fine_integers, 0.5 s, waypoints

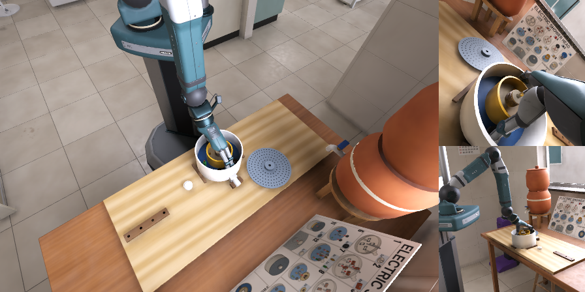R 366 338 80, 0 0 -100, 70 72 0, 96, tips 18 -18 118, 21 128 108, 4 123 114. Base. Camera 732 419 748, -51 -10 -86, -23 97 2
36581,33806,8007,-11773,-29108,73,9600,1769,-1839,11795,2101,12780,10848,442,12254,11378,0,0,0

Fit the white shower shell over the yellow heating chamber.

36587,33812,7986,-11746,-29102,46,9600,1577,-3392,10792,2112,12106,11369,444,12031,11643,0,1,0
